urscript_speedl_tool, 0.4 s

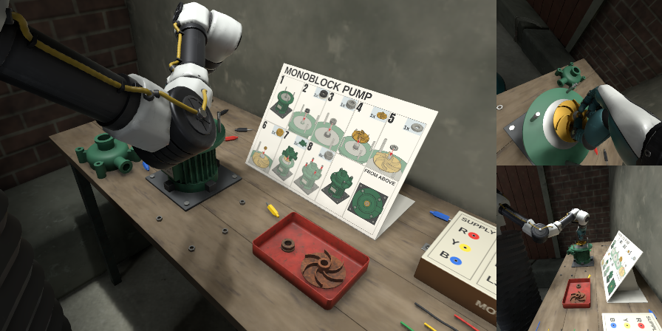R -155 391 797, 1 100 0, -89 0 46, 3, tips 17 33 106, 18 60 108, 7 43 74, -10 40 66, -21 39 60. Base. Camera 592, -1 57 82, 100 1 0

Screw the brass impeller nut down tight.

speedl(in_tool([-0.001, -0.001, 0.000, 0.00, 0.01, 0.77]), a=5)
rq_move(255)
set_thumb([0.003, 0.013, -0.007])
set_index([0.003, -0.010, -0.005])
set_middle([0.000, 0.000, -0.012])
set_ring([0.000, 0.000, -0.012])
set_little([0.003, 0.001, -0.013])
set_base([0.000, 0.000, 0.000])
